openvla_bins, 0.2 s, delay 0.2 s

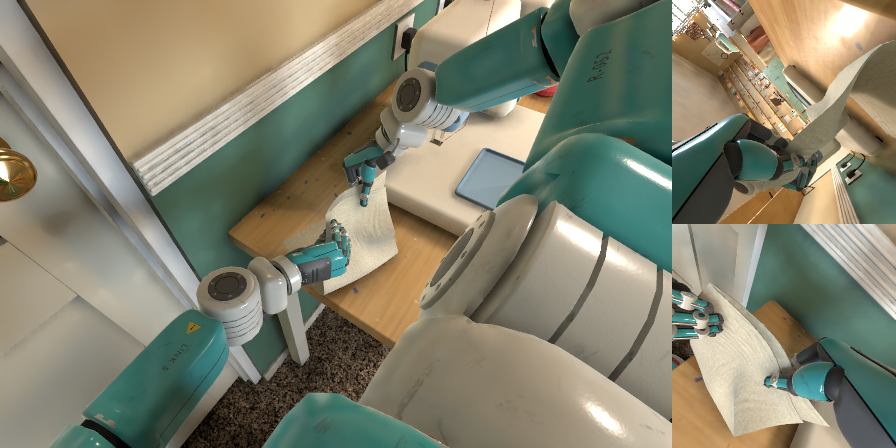R 34 -36 496, 2 85 52, -82 -29 50, 0, tips 11 25 84, 11 34 83, 2 32 85, -8 29 81, -18 30 72. L -3 17 455, 17 -59 79, -98 -14 11, 0, tips 10 -22 83, 13 -32 82, 3 -31 84, -9 -30 81, -18 -30 73. Head -55 52. Camera 1253, 0 -61 -79

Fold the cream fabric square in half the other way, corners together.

132 123 121 147 140 127 0 128 128 128 128 128 128 128 128 128 128 128 128 128 128 128 128 128 128 128 128 128 0 128 128 128 128 128 128 128 128 128 128 128 128 128 128 128 128 128
